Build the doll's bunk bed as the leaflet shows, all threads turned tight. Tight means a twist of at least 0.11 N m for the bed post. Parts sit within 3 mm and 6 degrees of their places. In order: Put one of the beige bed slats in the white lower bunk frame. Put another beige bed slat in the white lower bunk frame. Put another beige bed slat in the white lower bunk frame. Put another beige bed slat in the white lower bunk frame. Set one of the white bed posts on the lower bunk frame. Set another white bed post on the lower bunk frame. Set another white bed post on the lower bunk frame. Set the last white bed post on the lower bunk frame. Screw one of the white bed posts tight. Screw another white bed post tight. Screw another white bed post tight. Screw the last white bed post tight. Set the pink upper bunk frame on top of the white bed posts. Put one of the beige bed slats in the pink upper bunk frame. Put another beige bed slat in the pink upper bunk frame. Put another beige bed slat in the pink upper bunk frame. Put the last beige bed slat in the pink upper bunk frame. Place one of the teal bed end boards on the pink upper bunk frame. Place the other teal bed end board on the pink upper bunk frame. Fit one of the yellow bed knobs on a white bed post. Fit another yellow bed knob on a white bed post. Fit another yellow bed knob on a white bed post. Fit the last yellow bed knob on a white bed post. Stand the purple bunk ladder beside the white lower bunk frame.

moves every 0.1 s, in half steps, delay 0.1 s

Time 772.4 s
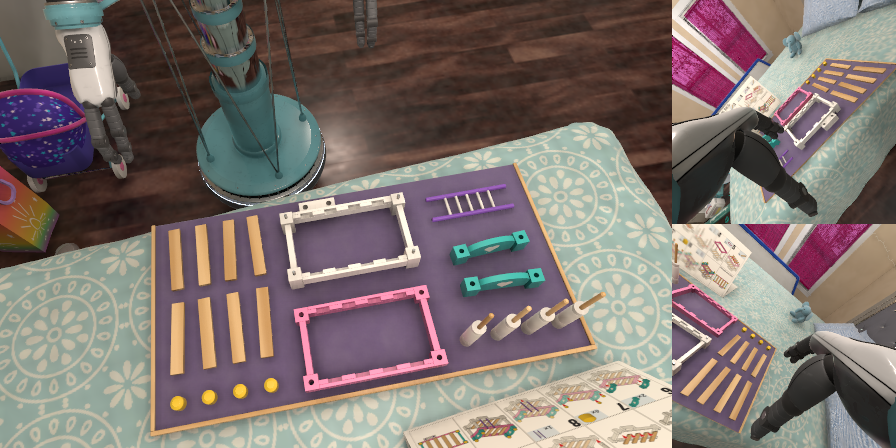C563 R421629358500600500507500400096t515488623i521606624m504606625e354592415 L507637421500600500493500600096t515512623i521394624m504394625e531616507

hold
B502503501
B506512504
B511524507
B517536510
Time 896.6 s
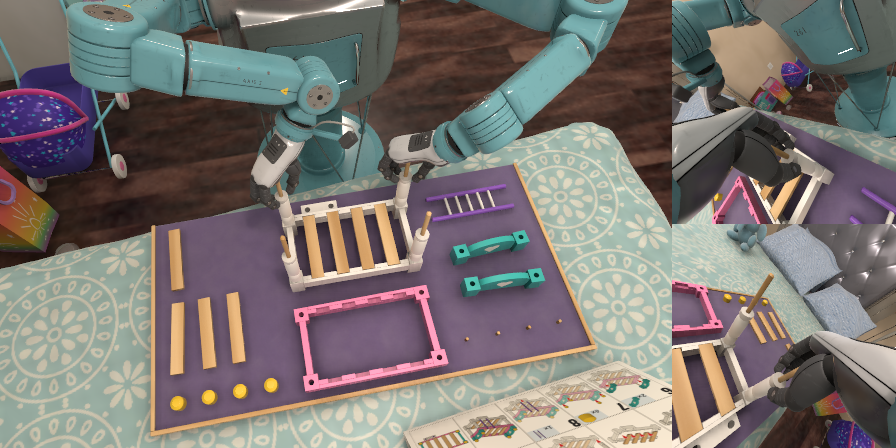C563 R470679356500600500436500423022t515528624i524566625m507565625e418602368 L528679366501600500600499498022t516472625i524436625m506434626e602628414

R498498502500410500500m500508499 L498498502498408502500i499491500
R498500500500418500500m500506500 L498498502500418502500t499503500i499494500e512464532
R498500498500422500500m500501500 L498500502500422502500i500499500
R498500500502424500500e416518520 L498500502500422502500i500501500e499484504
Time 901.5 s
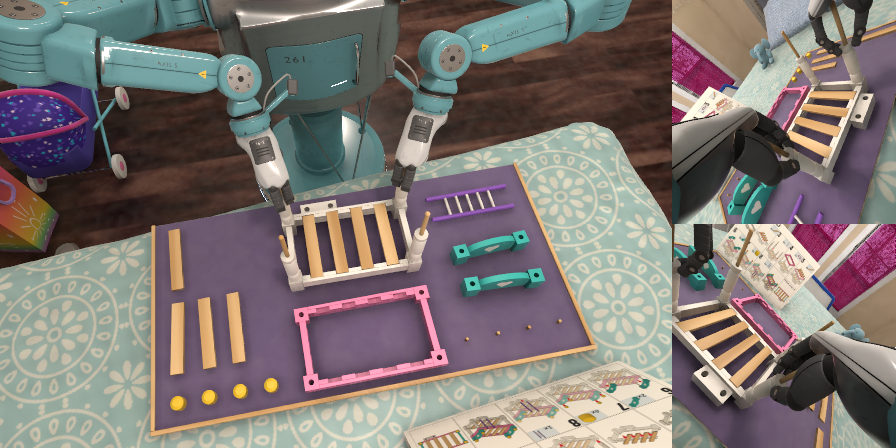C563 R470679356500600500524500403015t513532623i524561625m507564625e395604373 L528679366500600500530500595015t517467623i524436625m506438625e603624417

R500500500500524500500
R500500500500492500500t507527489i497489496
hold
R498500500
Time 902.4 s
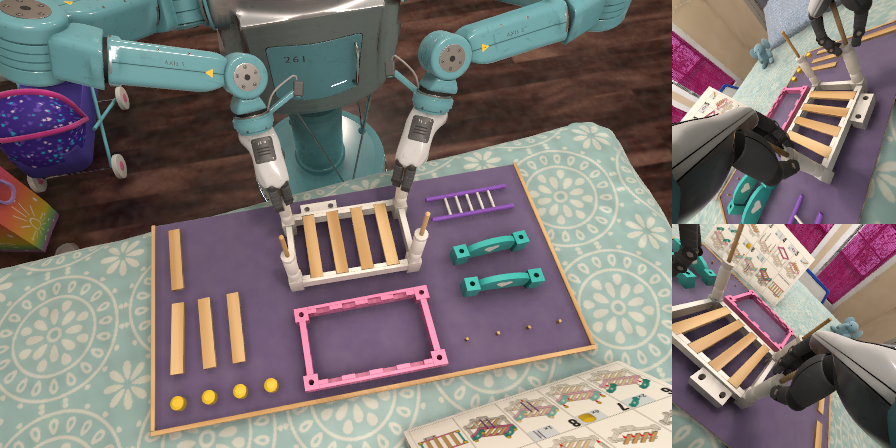C563 R470679356500600500522500402015t513532623i524560625m507564625e396604373 L528679366500600500530500595015t517467623i524436625m506437625e603624417

R498500500500516500500 L500498500500512500500t495476490
R500500500500512500500
hold
R498500500
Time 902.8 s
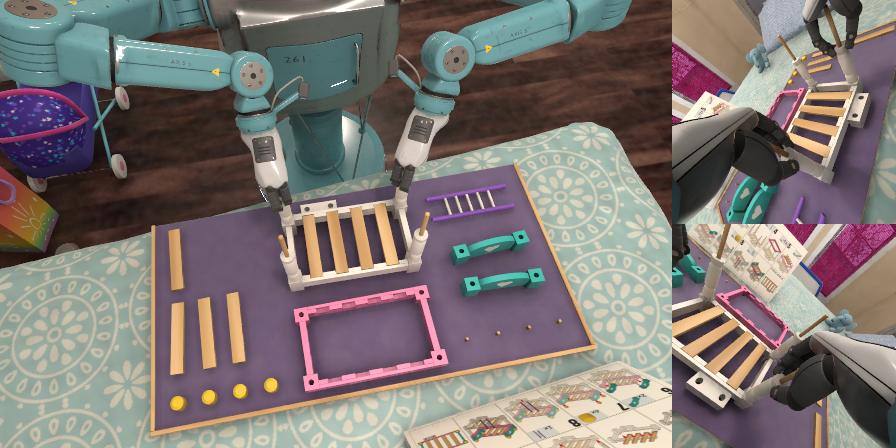C563 R470679356500600500514500401015t513532623i524560625m507564625e398604372 L528679366500600499535501594015t516467623i524436625m506437625e604625418

Rt509528488m498483492
R498500500500504500500
R498500500500514500500
R500500500500518502500e520488496
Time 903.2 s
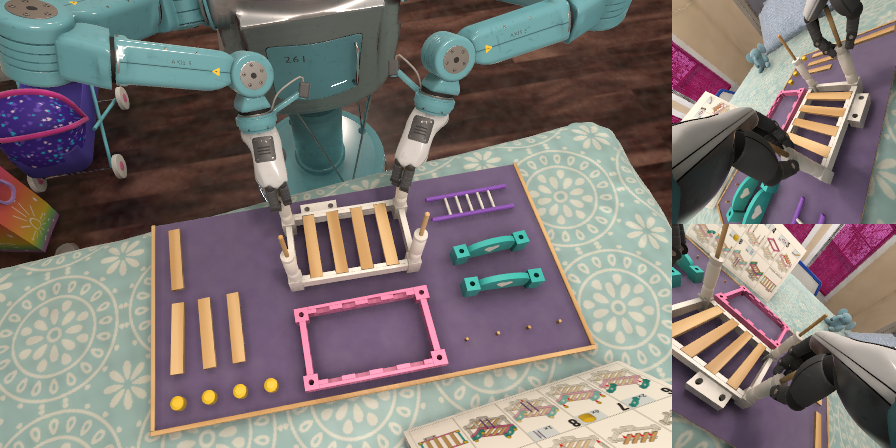C563 R470679357501600500511500401014t514533623i524561625m505564625e399604372 L527679366500600499535501594015t516467623i524436625m506437625e604625418

R500500500500512502500
L500498502
hold
hold
Lt494476490
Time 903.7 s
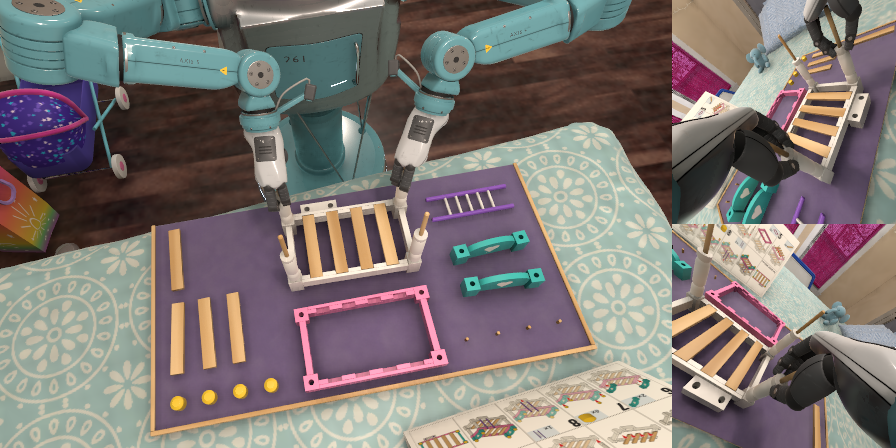C563 R470679357500600500506500400014t514533623i524560625m505564625e401603372 L527679366500600499535501594015t516467623i524436625m506437625e604625418

R498500498500504500500
R498500498500510500500
R500500500500512500500
hold
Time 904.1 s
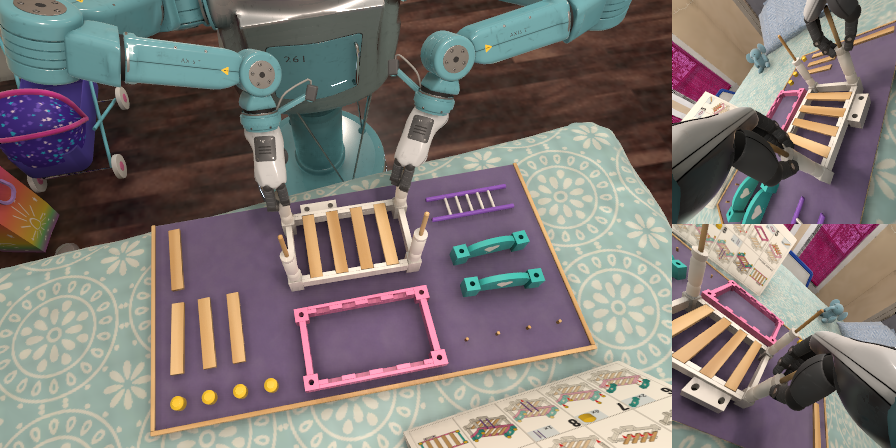C563 R470679357500600500501500400014t514533623i524560625m505563625e402603371 L527679366500600499534501594015t515467623i524436625m506437625e604625418

hold
Rt507523491i498490496m500486494 Lt497480492i498512496m500510496
Rt503510497i499496498m500494498 Lt498491498i499505499m500504499
Rt500499500i500501500m500501500 Lt500501500i500499500m500499500
Rt500499500 Lt500501500i500499500
Rt500499500i500502500m500502500 Lt500501500i500498500m500498500
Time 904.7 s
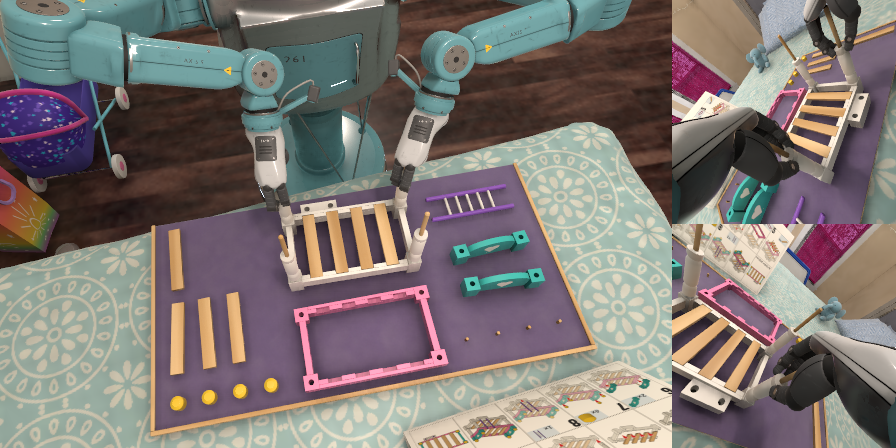C563 R470679356500600500500500400017t514531624i524561625m505565625e403603371 L528679366500600500535500594018t515468624i524435625m506436625e604625418

Rt500499500i500502500m500502500 Lt500502500i500498500m500498500
Rt500496500i500505500m500504500 Lt500505500i500496500m500496500
R500496500t501492500i500508500m500506500 L500496500t500508500i500494500m500495500
R500476500m501504500 L500478500t500506500i500496500
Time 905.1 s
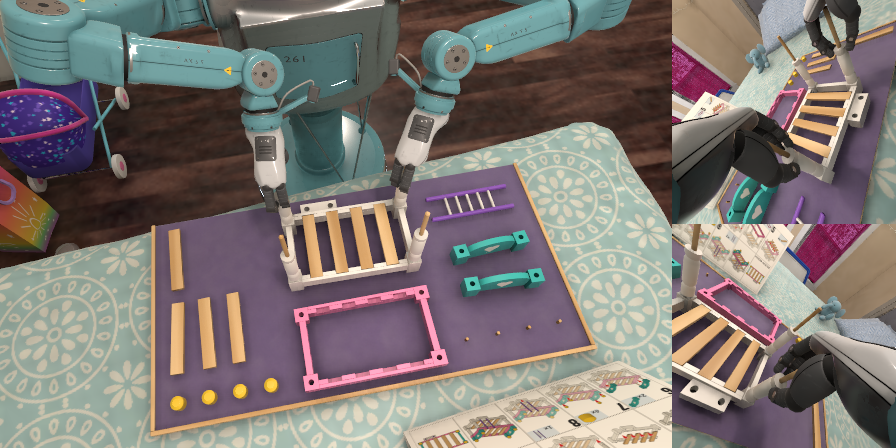C563 R470679357500600500500500400026t514527624i525567625m505569625e403602371 L528678366500600500535500594027t515473624i524430625m506431625e604625418

R500450500t501496501 L500454500i500499500
R500418500e482458532 L500420500
R500396498e475452539 L500396498500498500500t500501501
R502398489500490500500i499500500e468466536 L503398485500492500500
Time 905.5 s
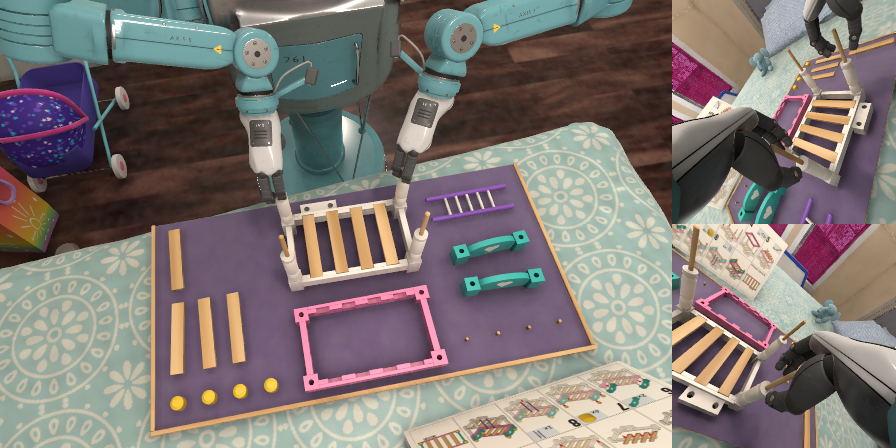C563 R470663356500600500500500400034t515523625i525571625m506571625e399595377 L528663366500600499534501594032t515477624i524429625m506429625e603617420

R504418477502476500500 L506418464502484500500
R506454458502460500500 L511454429502470500500e465468468
R508482444500446500500 L516482401500456500500e455474454
R511498437498440500500 L519496393500450500500e450480448
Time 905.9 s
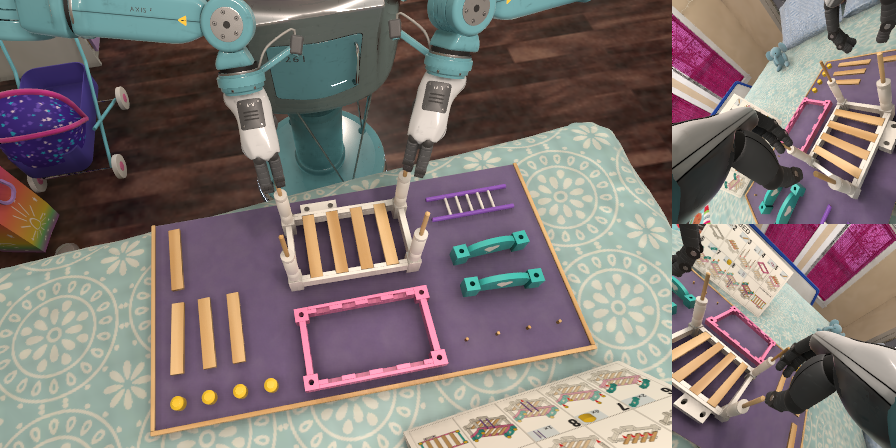C563 R471651349500600501527501404034t515523625i524571625m506571625e391597380 L530651353500600500514500599033t515477625i524429625m506429625e597610414

R510502433498436500500 L517502397498452498500
R510502435500436500500 L512510424498464498500
R510500435500436500500 L508518456498478498500
R511500441498440498500 L505514481
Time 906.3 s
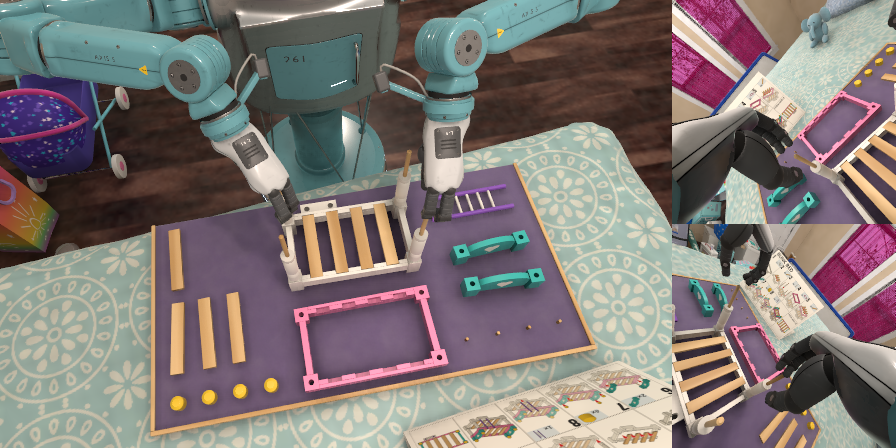C563 R473651334499600501567501426034t515523625i524571625m506571625e388607376 L532653336500600501487499599033t515477625i524429625m506429625e588609405

R508502448498448498500
R505510462498464500500
R504516479498478500500
R502512491
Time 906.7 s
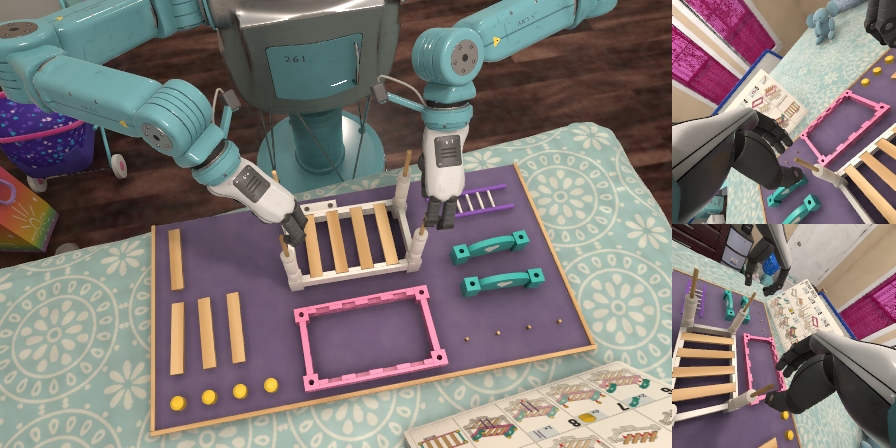C563 R475653326500600500586500448034t515523625i524571625m506571625e390613371 L532653336500600500487500599033t515477625i524429625m506429625e588609405

R499504496500496500500
hold
hold
R498528502e496502501 L500526500
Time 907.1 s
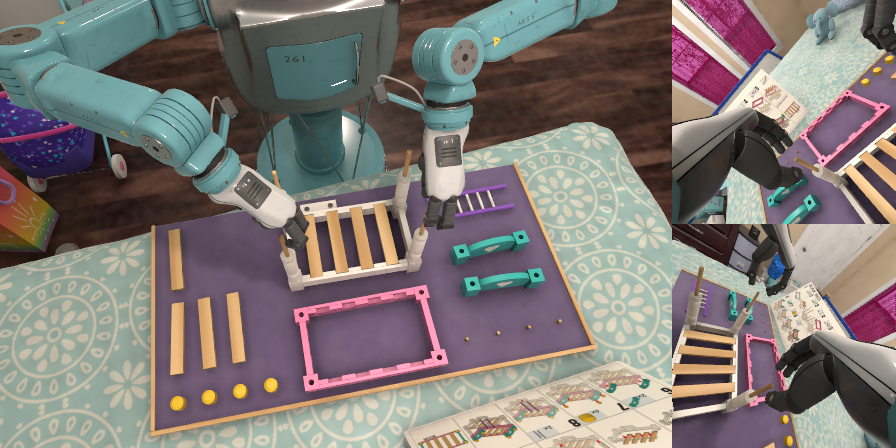C563 R475653326500600500586500450034t515523625i524571625m506571625e391614371 L532653336500600500487500599033t515477625i524429625m506429625e588609405

R498556500 L500556500
R498582498 L500584498e506534491
R498592500 L498592498500500502500e502536487
R498584502 L498584500e502534489
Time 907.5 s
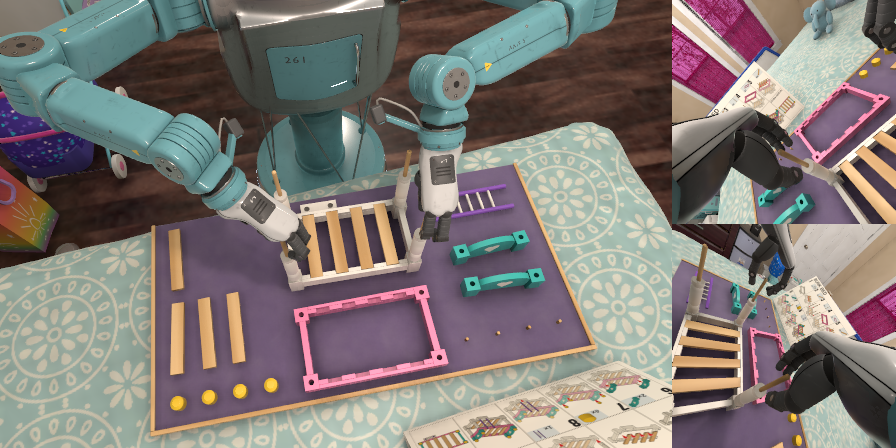C563 R474669326500600500586500450033t515523625i524571625m506571625e389619370 L532669335500600500486500599033t515477625i524429625m506429625e589616403

R500566500500496500500t500501500i500499501m500499500 L500566500500494500500t500499500i500501501m500501500
R500536500500468500500 L500536500500466500500
R500512500500436500500i500499500e510562486 L498512500500436500500i500501500
R500502498500416500500e528572478 L498500498500416500500
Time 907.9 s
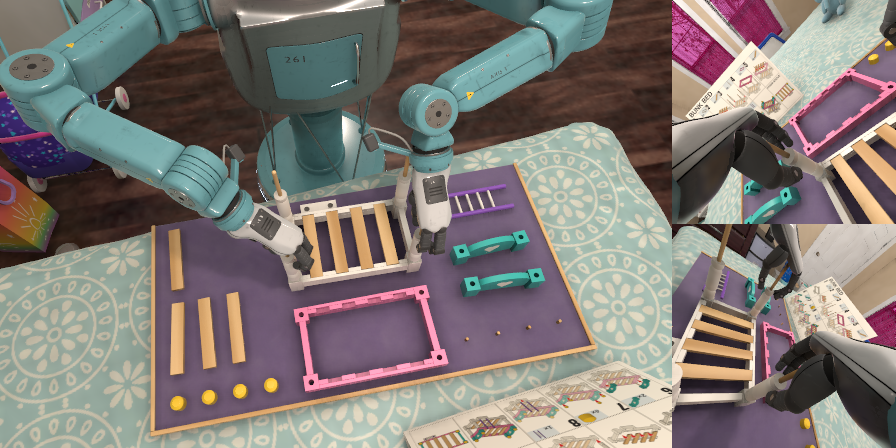C563 R474678326500600500596500471032t515523625i524570626m506570625e390628368 L532678336499600500463500593031t515476625i524430626m506430625e585619398

R497502496500406500500 L500500498500406500500
R500500500500422498500 L500500500500422498500
R502498502500460498500 L498498500500460498500
hold
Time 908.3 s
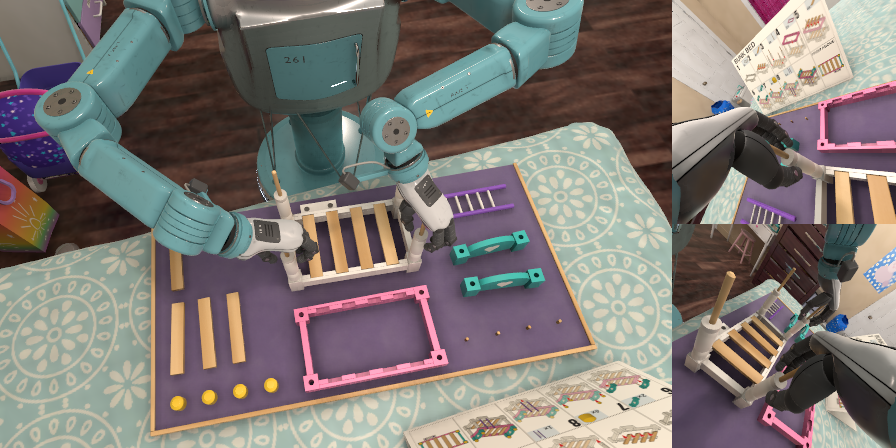C563 R474678326501600500598499522032t515524625i524570625m506570625e398636364 L532678335500600500422500563031t515476625i524430625m506430625e573620391

hold
Rt500506500i500495500m500495500 Lt500494500i500505500m500505500
Ri500490500 Li500510500
Rt500506500m500495500 Lt500494500i500505500m500505500
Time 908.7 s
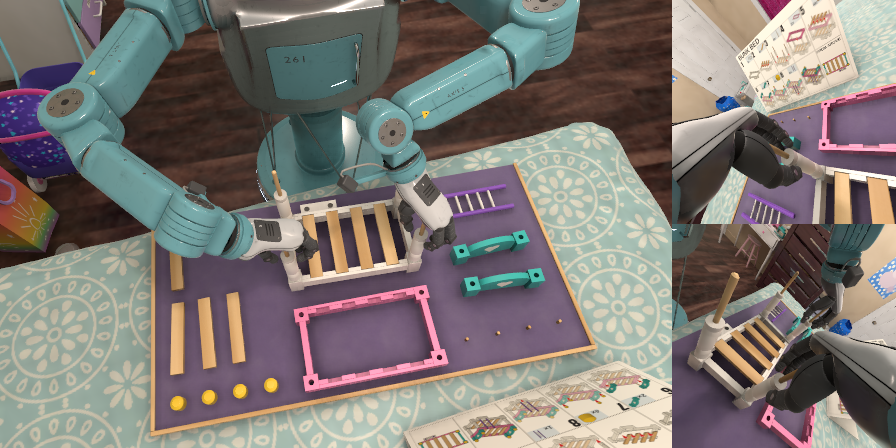C563 R474678326500600500598500522024t515527625i524566625m506567626e399636364 L532678335500600500422500562023t515473625i524435625m506434625e573619391

Rt500505500i500495500m500495500 Lt500495500i499505500m500505500
Rt500502500i500501500m500495500 Lt500495500i499500500m500505500
Rt500503499i500498499m500499499 Lt500497499i499503499m500501499
Rt500507497i499495498m500498498 Lt500494497i499505498m500502498
Lt501490496i499507498m500504497
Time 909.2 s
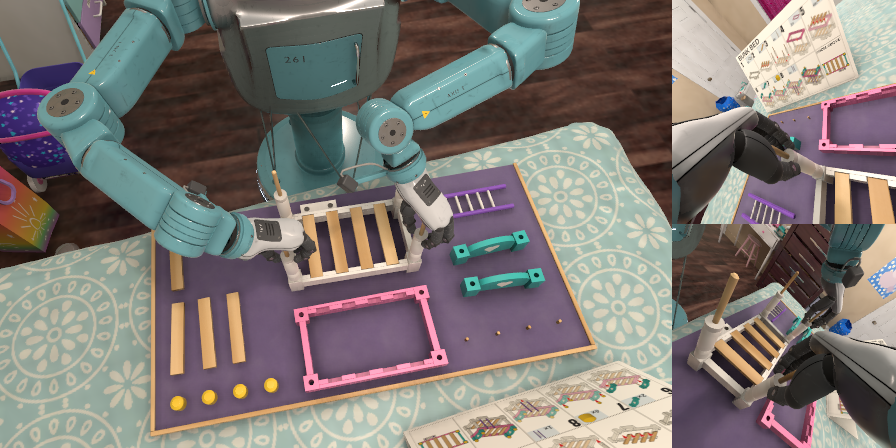C563 R474678326500600500598500522019t515529625i524563625m506564626e399636364 L532678335500600500422500563019t515470625i524437626m506436626e573619391

Rt500508498i499494499m500497499
Lm500504499
Rt501507499 Lt501491498
Rm500497499
R498500498500522502500 L502500500500522500500e516490511
R498500498500562502500 L502500502500562500500
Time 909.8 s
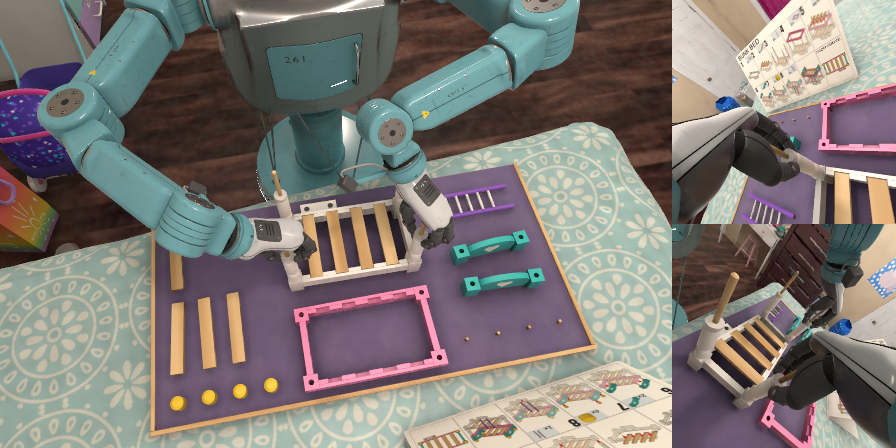C563 R474678326500600500598500520017t515530624i524562626m506563625e397635364 L532678335500600500423500564017t515469624i524437625m506436625e574619392

R498500500500588500500 L502500502500588500500
R500500502500590498500t501508498i499494498m500496499e453464523 L502500502500590500500
R500500502500586498500t501509497i499493498m500495498 L502500502500588500500
R500500502500586500500t502510497 L502500502500586500500e555514543
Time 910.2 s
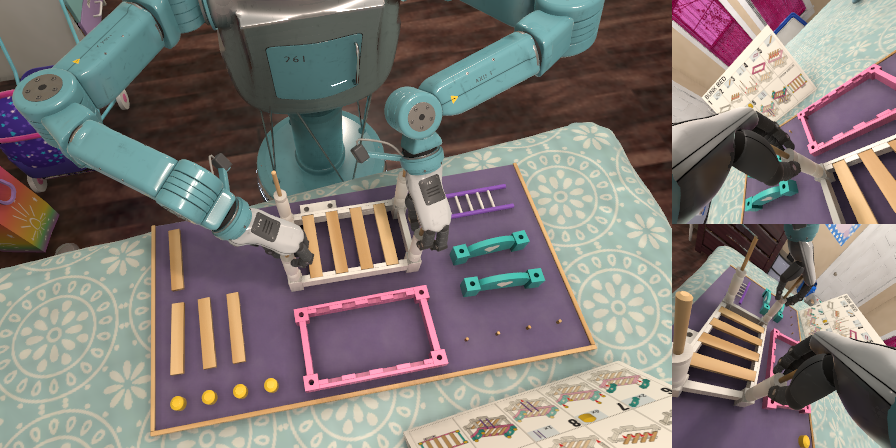C563 R474678326500600500592500462017t515531624i524562626m506564625e388629369 L532678335500600500473500596017t516469624i524437625m506437625e588621401

R500500502500586500500e506486499 L502500502502586502500
R500500502500586500500 L502500502502586502500t498491497
R500500500500586500500 L502500500500586502500
R502500500498586500500 L504500499498584500500
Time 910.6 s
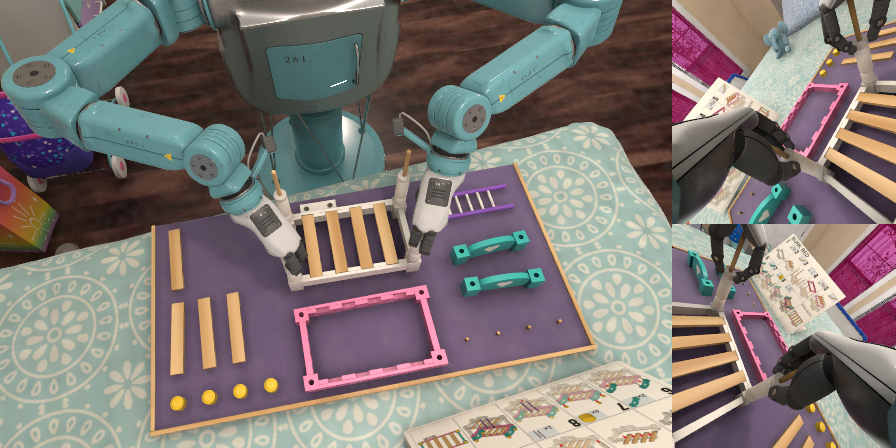C563 R474678326500600501552501415017t515531624i525562626m506563625e392626367 L532678336500600501535499594017t516469624i524437625m506437625e596624407

R502500500498586500500 L504500497500584500500
R502500500500586500500 L504500497500586500500e491548483
R502500500500592500500e582480483 L504500497500592502500
R502500502500598500500 L502500500500598502500
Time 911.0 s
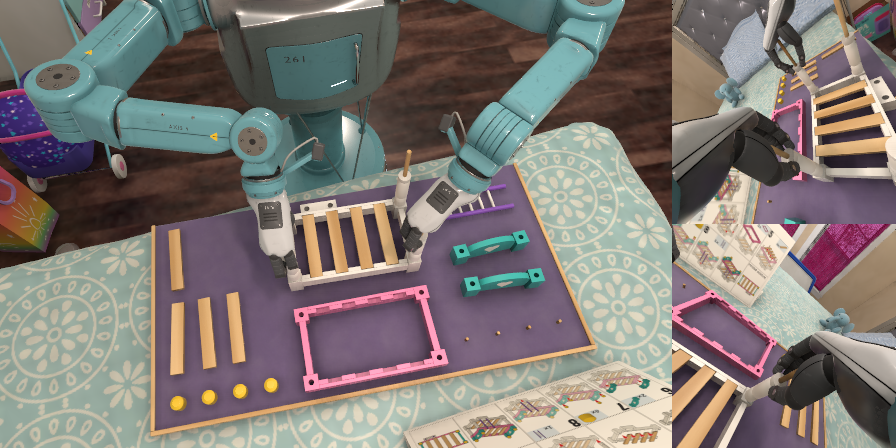C563 R474678326500600500491500400017t515531624i525561626m506563625e407623363 L532678335501600500583500555017t516469624i524437626m506437625e594633404

R500502500500600500500e594484491 L502500498500602500500
R500502500502602502500e598464502 L500502498502604500500
R500500500500602502500e599466508 L500502500502604500500
R500500500500598502500t502508498i498495498m500497499e588480512 L498500500502598500500t499494499i499505499m500503499
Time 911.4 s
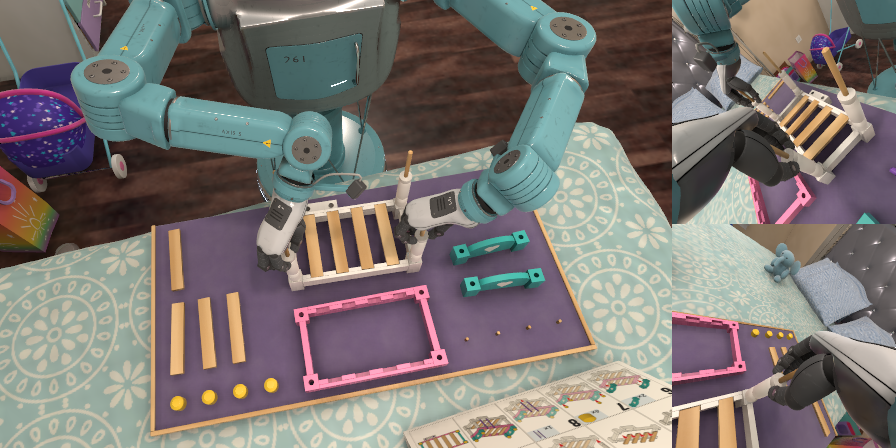C563 R475678326500600501425501434017t515531624i525561626m506563625e427618363 L533678335500600500599500483017t515469624i524437625m506436625e577636391

R500500500500564500500t501503500i499498500m500499500 L498500500500564500500t500498500i500502500m500501500
R500500500498518500500t500499500i500501500m500501500 L498500500500520498500t501500500i500499500m500499500
R500500502498464500500t500499500m500501500e476484502 L500500500500466498500t501500500i500498500m500498500e544498518
R500500500500420500500t500498500i500502500m500502500 L502500500502420498500t500501500i500497500m500498500
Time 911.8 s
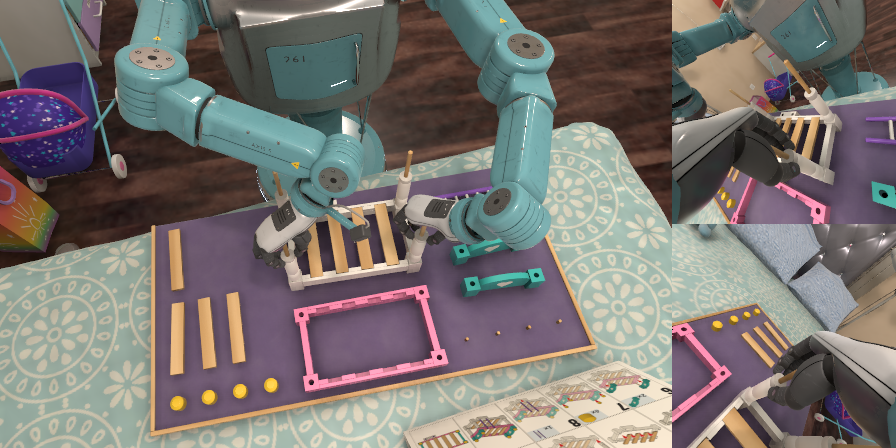C563 R475678326500600500408500462019t515529625i524563626m506564625e432616364 L532678335500600500588500452019t515471624i524437626m506436625e571635388

R500500502500396500500t500498500i500502500m500503500 L503500504500396500500t500502500i500497500m500497500
R500500502500390500500t500495500i500506500m500505500e406480508 L500500502500388500500t500504500i500494500m500495500e603490570
R498500500500394500500t500496500i500506500 L498500502500394502500t500504500
R498498500500402500500 L498498502498400502500t500503500i500497500e557460554
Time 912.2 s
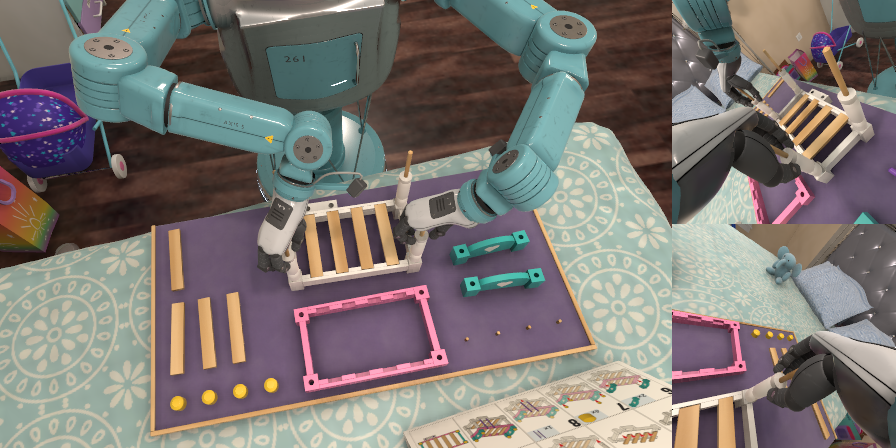C563 R475678326499600500459500409027t515526625i524567626m506568625e413612365 L533678335502600501597498524026t515473624i524432626m506432625e591633401

R498498500502408498500 L498498502498406502500t500502500
R498498500502414498500e422512517 L498498502498412502500
R498500498500418498500 L498500502498416502500t500501500
R500500498500418500500e442514517 L498500500498416502500
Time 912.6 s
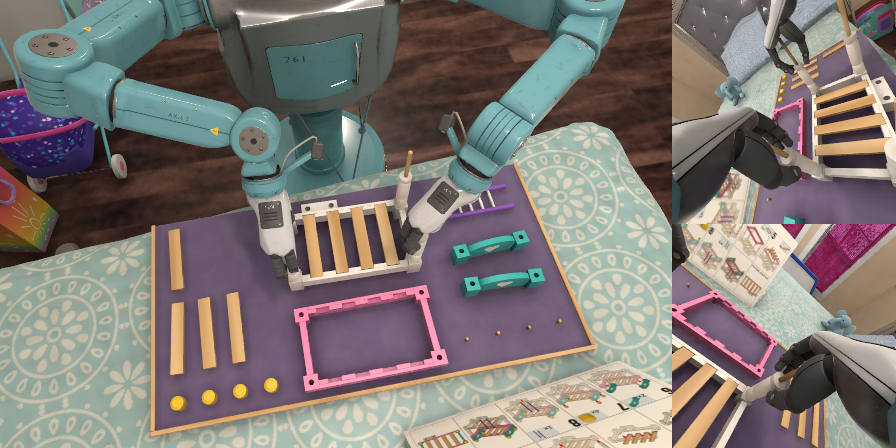C563 R474678326500600500524500403030t515524624i524570626m506569625e397614368 L533678335501600500561499579031t515475624i524430626m506430625e596624407

R498502498502416500500e456510514 L498498500500416502500e483486487
R497500496502416500500 L498498498500416500500
R499498496500418498500 L498500498500416500500
R499500496500420498500e488554492 L498498498498420500500
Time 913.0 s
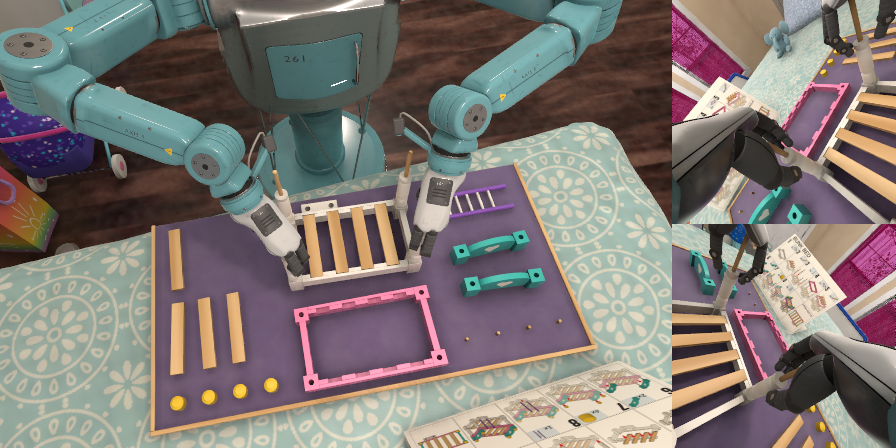C563 R474678326499600500576501435031t515524624i524570626m506569625e390618370 L532678336500600501504499600031t515476624i524430626m506430625e591621403

R499500496500420498500e503574483 L498500500498420500500
R500500498500414500500e522586478 L500502498500412500500
R498502498500406500500t500503500i499496499m500498500 L500502498502406500500t500498500i500504500m500502500
R498502498500396500500t500506500i499493499m500493500 L498500498502398500500t500495500i500507500m500508500e416498453
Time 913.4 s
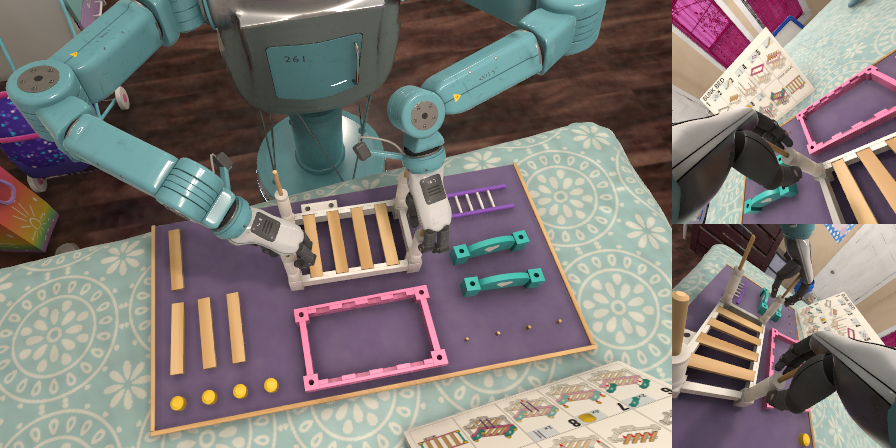C563 R474678326500600501600500491031t515524624i524570626m506569625e394634366 L532678335499600499445500583031t515476624i524430626m506430625e578619394

R502500500498390500500t500506500m500496500 L498500500502392500500m500510500e406494457
R502502500498388500500t500505500i500501500m500495500 L500500500502388500500t500496500i500507500m500505500e404494463
R502502498498392502500t500505500i500502500m500501500 L498500500500392498500t500496500i500502499m500500499e407494473
R500500500500430502500t500501500i500499500m500499500 L496502501500430498500t501500500i499502499m500502499
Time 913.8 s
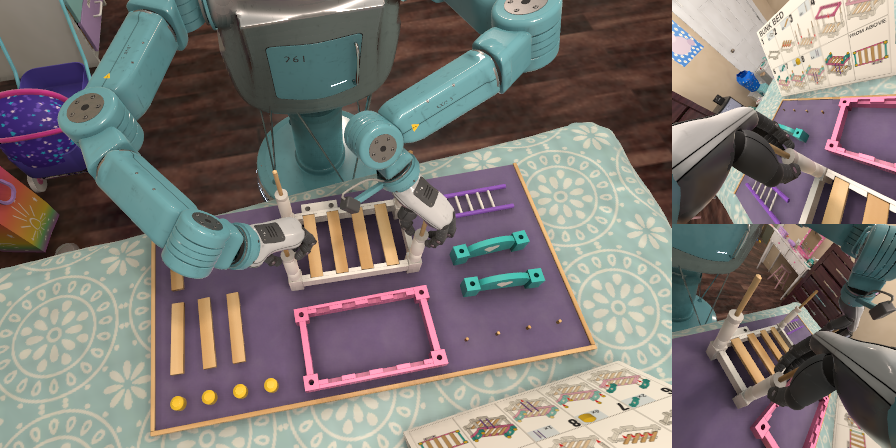C563 R474678325501600500576499565020t515530625i524566625m506565625e417635360 L532678335500600500402500519019t515471624i524437626m506437626e559618387

R500500500498476502500t500504499i500496500m500498499 L498500500500478500500t501496499i499503499m500504499e479496496
R498498500496536503500t501508497i499494499m500496498 L498500502500536502500t501493498i499506499m500507498
R498500500498584502500t501506498i500496499m500497499 L498500502500584500500t501491497i499507498m500507498e557472524
R498500500500608502500t501506498 L498500502500608500500
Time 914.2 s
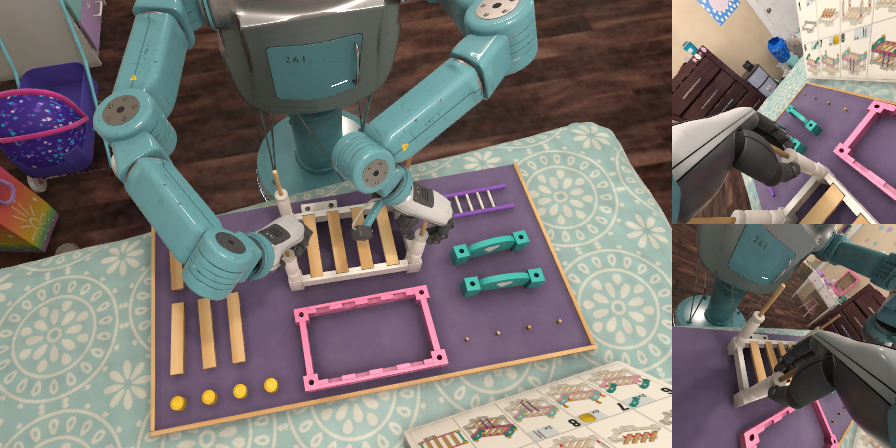C563 R474678325500600500575500566018t515531624i524564625m506564625e411636361 L532678335500600500402500518017t516470624i524437626m506438625e562615388

R498498500500612500500t501507498m500497499 L500500502500612500500t499492498
R500498502500608498500t501508498i499496499m500496499 L500498502500606502500
R500498502500602498500e426470530 L500498502500600500500
R500498502500596498500t501509498i499495499m500495499 L500500502500596500500
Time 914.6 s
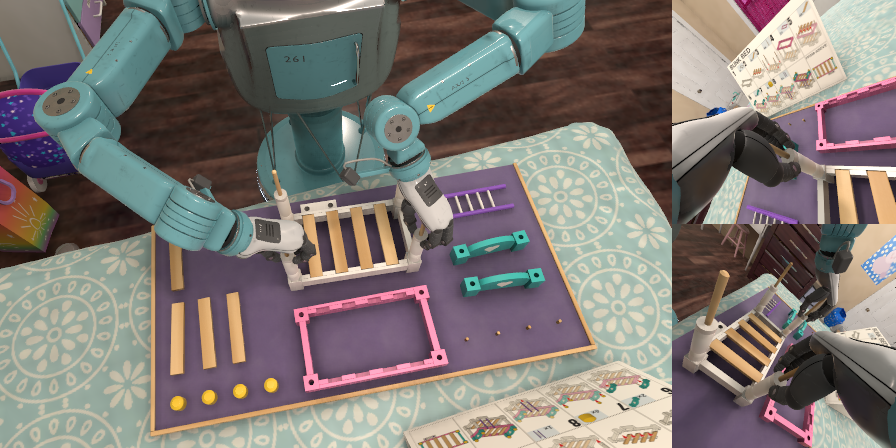C563 R474678326499600500600501493018t515531624i524564625m507564625e392633367 L532678335500600500444500583017t516470624i524438625m507438625e580614397

R500498502500590498500 L500500500500590500500
R502498502500588498500 L500500500500586502500
R502500502500588498500 L502500500500586502500e545516536
R502500502500586498500 L502500502500586502500
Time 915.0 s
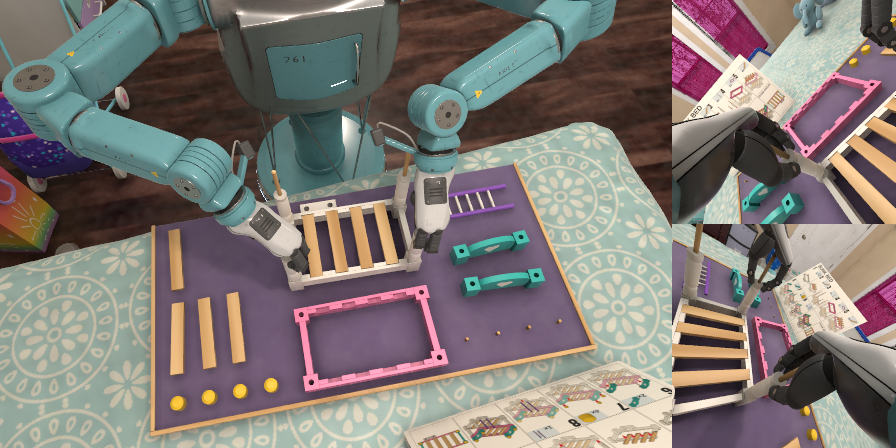C563 R474678326499600500574501433017t514531624i524564625m507563625e389627369 L532678335500600500507500600017t515470624i524438625m507438625e592618405

R502498500500584500500t503510497 L502500500500584500500
R502500500500584500500 L502500500500582500500
R502500500500582500500 L502500498500580500500
R502498500500584500500 L502500498500584500500
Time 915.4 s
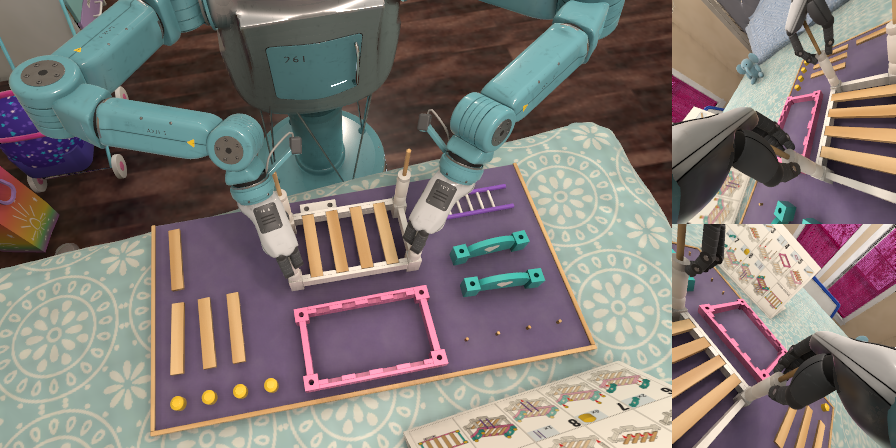C563 R474678326500600500521500402017t515531624i524564625m507563625e398624365 L532678336500600501563500578017t516471624i524438625m507439625e596624407

R502498500500590500500 L502500498500590500500t499490497i499504499m500504498
R502500500500596502500e588494483 L502500500500596500500
R500500500502602502500e600486489 L502500500500604500500
R500500502502608502500e604466501 L500500498500610500500
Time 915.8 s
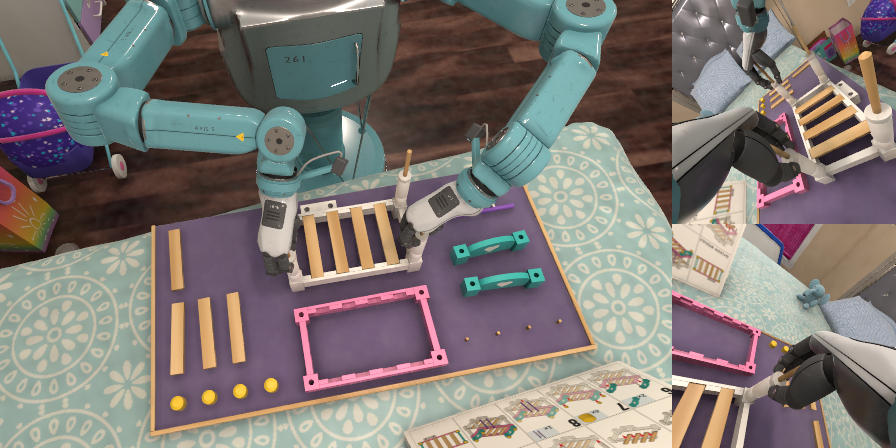C563 R475678326500600500456500410017t516531624i524564625m507563625e416623362 L533678335500600500598500522017t516470624i524438625m507438625e587633398

R500500500500610502500e603462509 L500500498500610500500
R500500500498598502500e590478512 L500500500500598498500
R500498500498558500500 L500500500500560498500
R500498500500520500500
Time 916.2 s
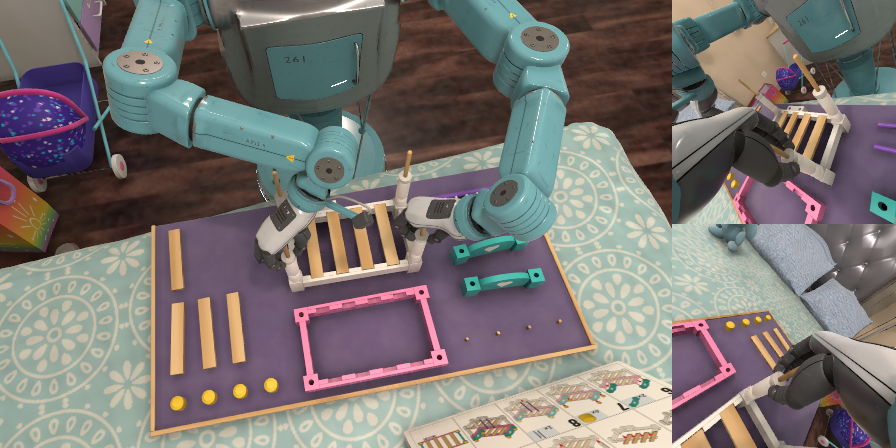C563 R475678326500600500407500463017t516531624i524564625m507563625e434618363 L532678335499600500587501451017t515470624i524437626m507438625e567634387

Rt501508498m499497499 L500500502
Rt501507498i499497499
Rm500498499
Rt501505499i499498499 Lt500494499i500504499m500504499
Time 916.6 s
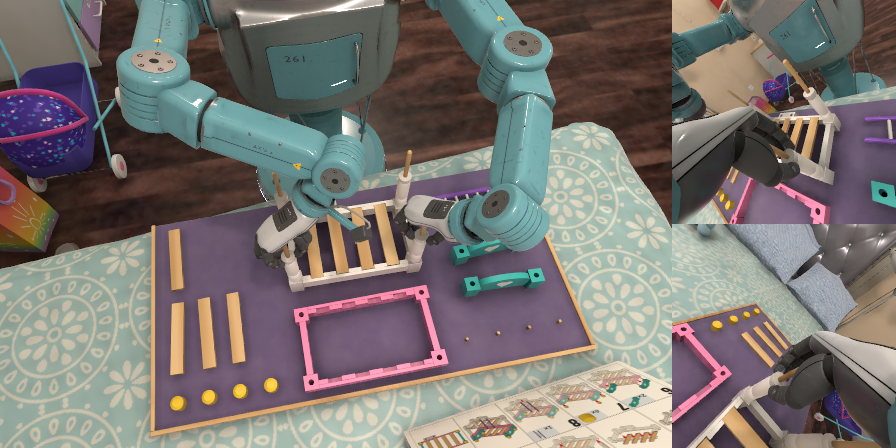C563 R475678326500600500406500466018t516531624i524564625m506563625e434618363 L532678335500600500585500448017t515470624i524438625m507438625e566633387

R500500500t500502500i500499500m500499500 L502500500t500498500i500501500m500501500
R502500498500490500500t500499500i500501500m500501500 L502500498500490498500t500501500i500499500m500499500
R502500500500452500500t500499500 L504500499500452498500t500501500i500498500m500499500
R500500500500414498500t500498500i500502500m500502500e435474500 L504500499500414500500t500502500i500498500m500498500
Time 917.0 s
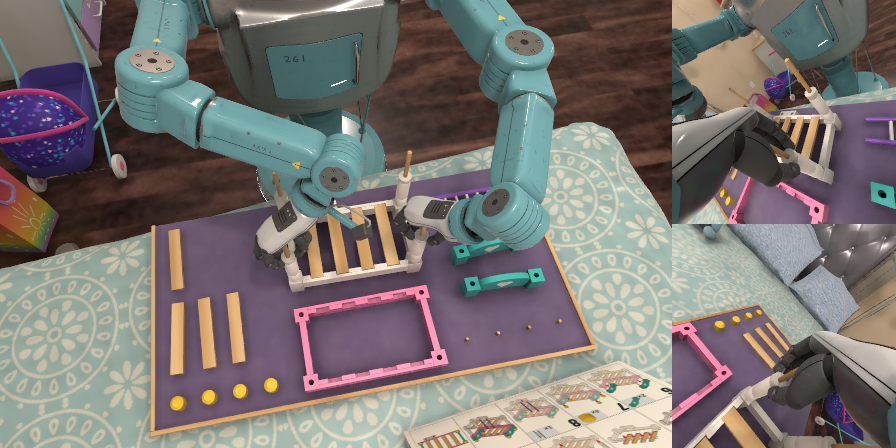C563 R475678325500600500412500453020t515529624i524565625m506564625e431617363 L533678335501600500592499460020t515471624i524436626m507436626e571634389

R500498500500394498500t500498500i500503500m500503500 L502500502498394502500t500503500i499498500m500498500
R498498502500390500500t500495500i500505500m500506500 L500500502498390502500t500505500i499494500m500495499e601484571
R498500502500396500500e406494509 L498498502498394502500i499494499m500495499
R498500500500404500500i500502500m500503500 L498498502498402502500i500496499e550454552
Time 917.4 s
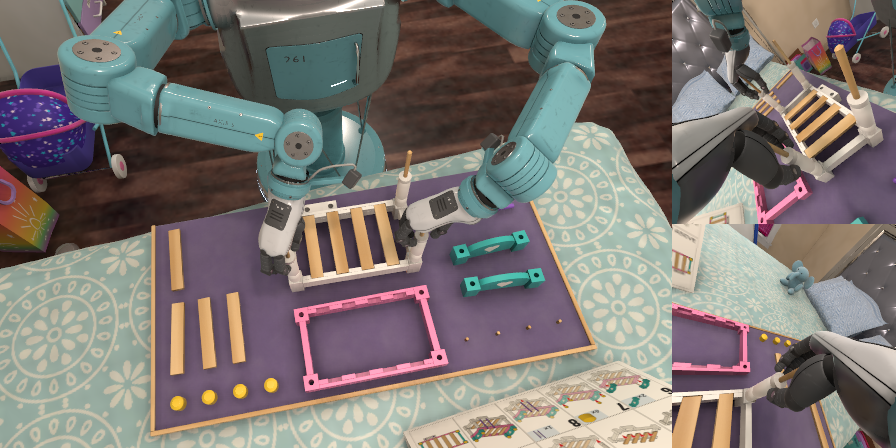C563 R475678326500600500471500404029t515525625i524569625m506569625e412613364 L533678335501600500593499536029t515475624i524431626m507431625e592631402

R498498498500412498500 L498498502498410502500i500499500m500499500
R498500500500418498500 L498498502498416502500i500501500
R498502500502420500500e438514516 L498500500500418502500e499450514
R498502498502420500500 L498500500500418502500
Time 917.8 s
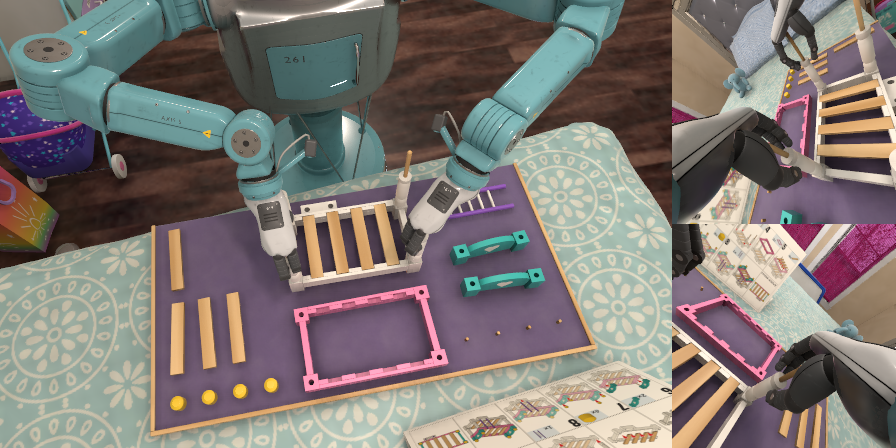C563 R475678326499600500534500406031t515524624i524570625m506570625e397616368 L533678335501600500553499585031t515476624i524430625m507430625e595620408

R497498496500418500500e458508516 L498498500500418502500e488494488
R497500496500418500500 L498498498498418500500
R499500496502420498500 L500500498498418500500
R500500498502422498500 L498498498500418500500
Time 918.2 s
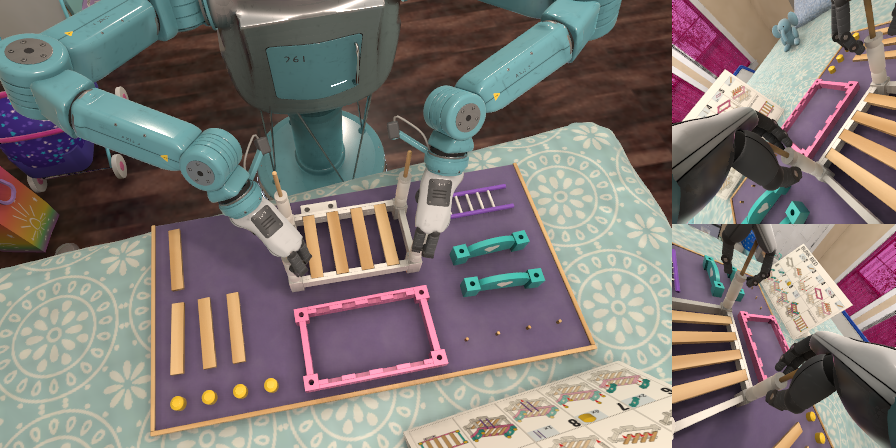C563 R475678326500600500581500441031t515524624i524570625m506570625e390620370 L533678335500600500496500600031t515476624i524430625m507430625e590618404

R500500498500418500500e505566485 L498500500500416500500
R500500498498410500500e526580477 L500500498500410500500e430482454
R498502498500404500500t500504500i500497500m500497500 L498500498500404500500t500498500i500502500m500502500
R500502498500396500500t500506500i500492500m500495500 L498498498500398500500t500492500i500507500m500508500
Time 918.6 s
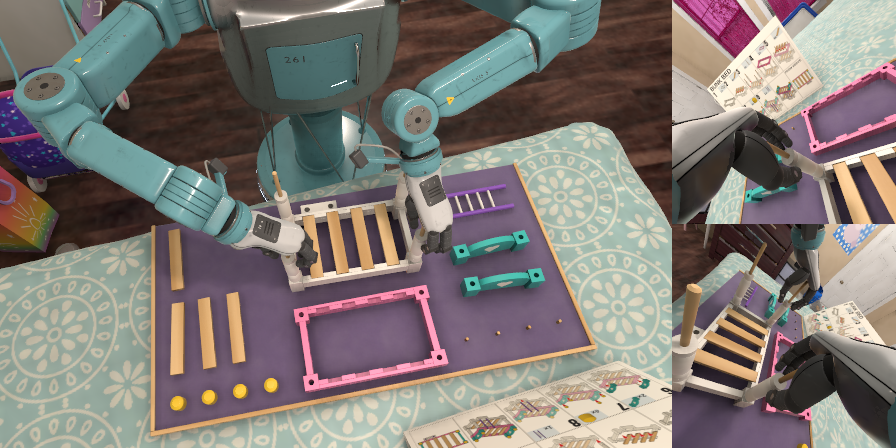C563 R474678325500600500600500502030t515525624i524569625m506570625e394633366 L532678335499600499436500577030t515476624i524430625m507430625e577616395

R502502498500390500500i500495500m500495500 L500502500502392500500t500499500i500501500m499500500e410508456
R502502498498388500500t500505500i500495500m500495500 L500502500502388500500t501495499i500502499m499502499
R502500500498394502500t500504500i500499500m500495500 L498500500502394500500t500501500i500503500m500503500e413512470
R502500502498432502500t499500500m500499500 L498500500502434500500t500501500i500503500m500504500
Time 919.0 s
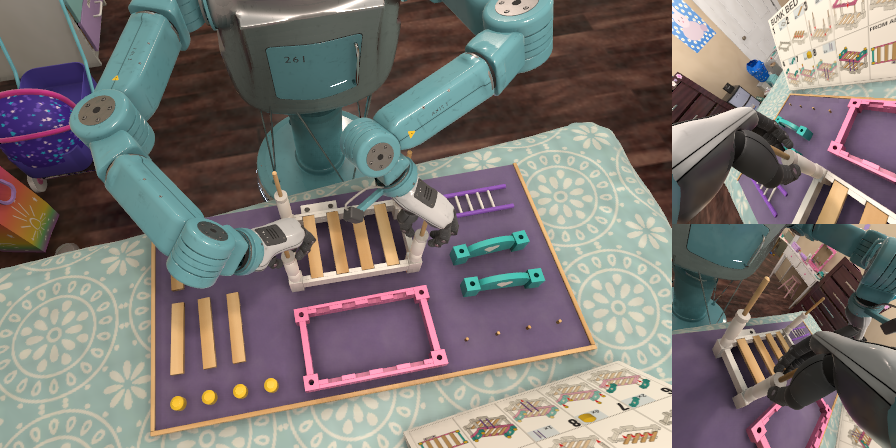C563 R475678325501600501569499573019t516530625i524564626m506564626e419636360 L532678335500600500400500508022t515472624i524434625m506434625e559618387

R500500500498482502500t500504499i499497499m500499499 L498500500500484498500m500504501
R498500498499542504500t500509497i499496499m500498498 L498500500500542500500i500504500m500504500e525478512
R498500498499588504500t500511496i499495498m500496498e388502511 L500500500500588500500t500499500i500499500m500501500
R498500500498608502500 L500500502500608500500t501495499i500501499m500502498
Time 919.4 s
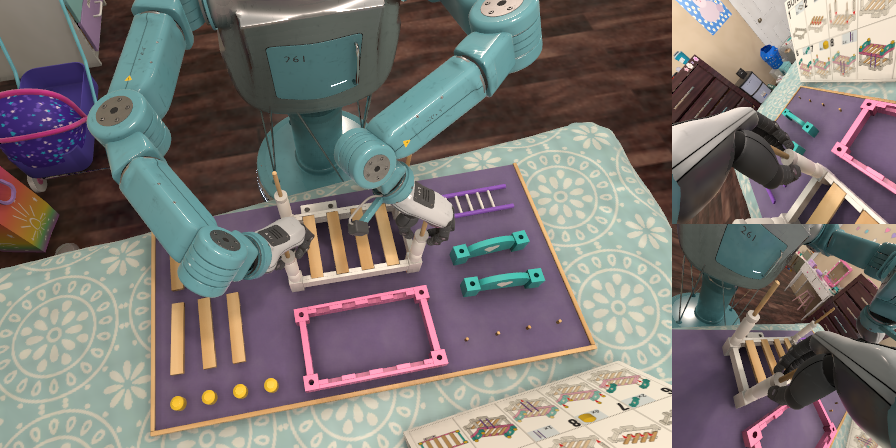C563 R474678325499600500582500557017t515531624i524563625m506564625e411636361 L532678335500600500404500529021t515473624i524437625m506437626e562615389

R498498502500612500500t501510497i499494498m500495498e384486530 L498500502500610502500t501491498i499502499m500503498
R500498502500606498500i499494499 L500500502500604502500t501491498i499504499e589504542
R500498502500598498500m500495499e432460529 L500498502500598500500i499505499m500504499
R500498502500592498500i499495499 L500500502500592500500
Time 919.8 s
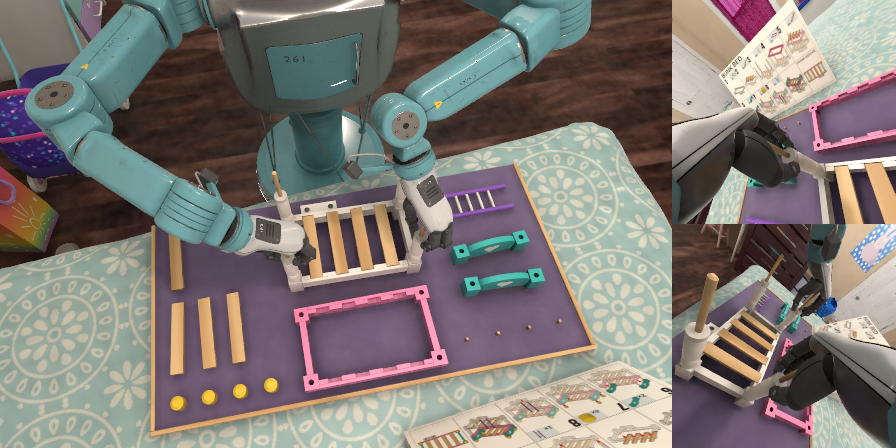C563 R474679325499600501599501483017t514531624i524562625m507563625e392631367 L532678335500600500452500588017t516469623i523436625m506438625e580614397

R500498502498586498500 L500500502500586502500i500506499
R500498502500584498500e494458509 L500500500500582502500
R502498500500584498500e511450504 L502500500500584500500
R502498502500586500500 L502500500500586500500
